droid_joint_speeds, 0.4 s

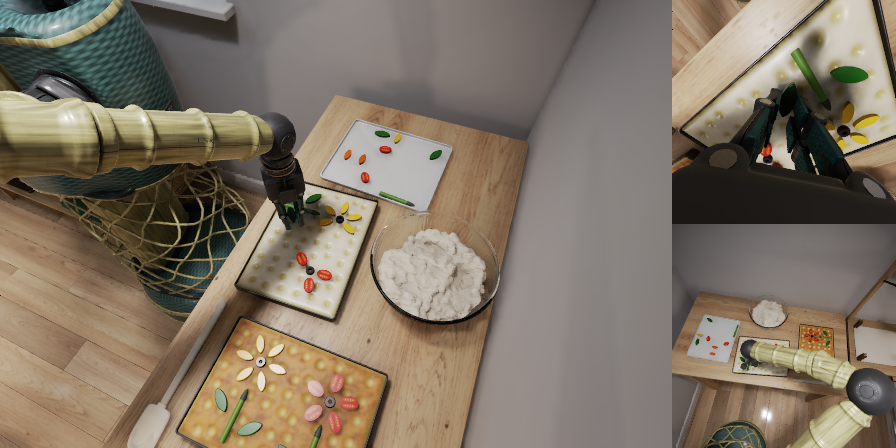R joints 141 39 33 127 -72 -57 124, 595 -217 66, 5 -8 -100, 87 50 1, 19. Torso joints 566. Camera 836 -698 802, -15 54 -83, 98 22 -4

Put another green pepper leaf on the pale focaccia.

[-0.06, -0.04, -0.05, 0.01, -0.08, 0.09, 0.05, 0.85, 0.000]
